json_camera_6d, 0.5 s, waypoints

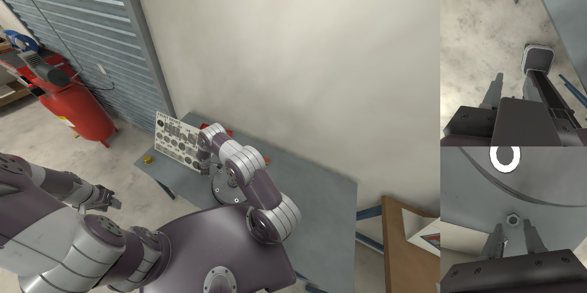R -88 176 959, 0 58 81, -1 81 -58, 38. L -430 238 581, 0 58 81, 98 -15 11, 40. Base. Camera 928, 0 -59 -81
{"right": {"position": [-0.088, 0.176, 0.959], "rotation": [1.000, 0.007, 0.000, -0.006, 0.811, -0.585], "gripper": 0.038}, "left": {"position": [-0.430, 0.238, 0.581], "rotation": [-0.190, -0.797, 0.574, 0.982, -0.153, 0.113], "gripper": 0.040}, "base": [0.000, 0.000, 0.000]}

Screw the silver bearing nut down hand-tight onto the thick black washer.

{"right": {"position": [-0.088, 0.194, 0.988], "rotation": [0.938, 0.278, -0.206, -0.346, 0.758, -0.553], "gripper": 0.038}, "left": {"position": [-0.430, 0.238, 0.581], "rotation": [-0.190, -0.797, 0.574, 0.982, -0.152, 0.114], "gripper": 0.040}, "base": [0.000, 0.000, 0.000]}
